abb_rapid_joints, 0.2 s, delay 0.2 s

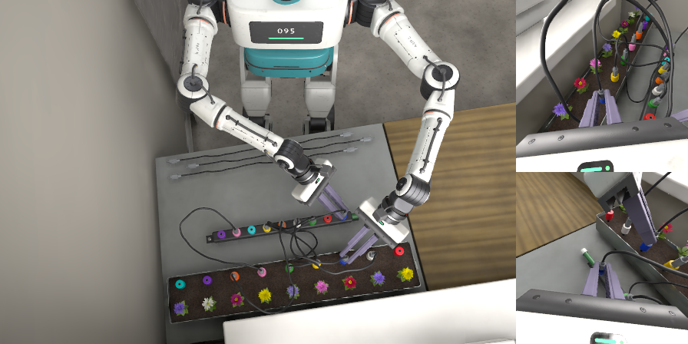R joints 96 3 -103 69 92 -36 13, 604 171 871, 39 59 -71, 83 -55 -1, 14. L joints 97 34 -101 54 122 -48 -33, 734 184 911, 51 -50 -70, -70 -72 1, 14. Torso joints 243. Base. Camera 919 28 2081, -33 -8 -94, -5 100 -6
T_ROB_R: MoveAbsJ [96.5,3.2,-103.3,68.9,92.3,-36.0,12.8], vmax, fine, tool0;
T_ROB_R: g_MoveTo 14.1;
T_ROB_L: MoveAbsJ [97.2,33.7,-100.6,54.4,122.1,-48.1,-33.3], vmax, fine, tool0;
T_ROB_L: g_MoveTo 14.1;
Set_torso [243.4];
Set_base [0.0,0.0,0.0];

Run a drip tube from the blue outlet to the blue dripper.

T_ROB_R: MoveAbsJ [93.1,1.4,-103.2,64.4,94.3,-38.2,8.3], vmax, fine, tool0;
T_ROB_R: g_MoveTo 0.1;
T_ROB_L: MoveAbsJ [93.5,30.3,-100.2,47.9,122.1,-50.7,-36.4], vmax, fine, tool0;
T_ROB_L: g_MoveTo 0.1;
Set_torso [241.6];
